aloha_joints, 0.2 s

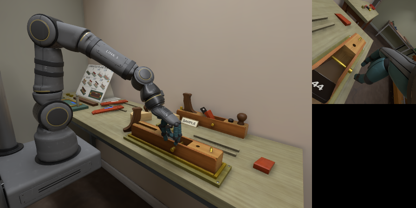R joints 4 -1 -48 122 -41 33 71, 273 -355 84, 7 -1 -100, -4 -100 0, 16, tips 13 19 104, 13 59 106, 6 37 62. Torso joints 500. Base. Camera -122 -622 335, 74 62 -27, 65 -76 3
[0.069, -0.020, -0.836, 2.133, -0.716, 0.582, 1.247, 0.20, 0.013, 0.019, 0.104, 0.013, 0.059, 0.106, 0.006, 0.037, 0.062, 0.500, 0.000, 0.000, 0.000]

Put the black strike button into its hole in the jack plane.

[0.067, -0.033, -0.833, 2.120, -0.712, 0.605, 1.235, 0.19, 0.012, 0.020, 0.104, 0.013, 0.059, 0.106, 0.005, 0.037, 0.063, 0.500, 0.000, 0.000, 0.000]
